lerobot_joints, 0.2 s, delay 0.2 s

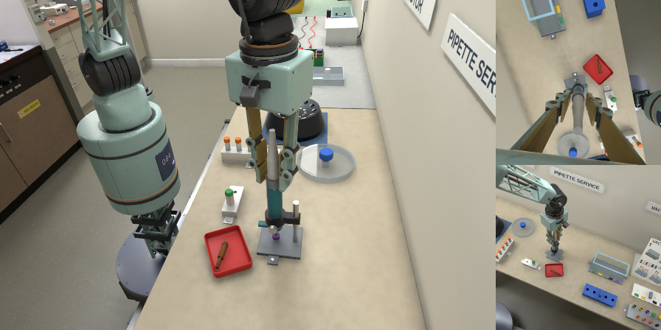R joints 35 25 108 0 47 -101, 599 -392 210, 0 0 -100, -92 40 0, 41. Torso joints 143. Base. Camera 678 -889 622, -20 77 -61, 98 19 -8
{"j1.pos": 34.6, "j2.pos": 25.3, "j3.pos": 108.1, "j4.pos": 0.0, "j5.pos": 46.6, "j6.pos": -101.2, "grip.pos": 23, "t1.pos": 142.9, "forward.pos": 0.0, "left.pos": 0.0, "turn_left.pos": 0.0}

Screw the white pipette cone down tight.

{"j1.pos": 34.6, "j2.pos": 25.3, "j3.pos": 108.2, "j4.pos": 0.0, "j5.pos": 46.6, "j6.pos": -101.1, "grip.pos": 11, "t1.pos": 142.9, "forward.pos": 0.0, "left.pos": -0.1, "turn_left.pos": 0.0}
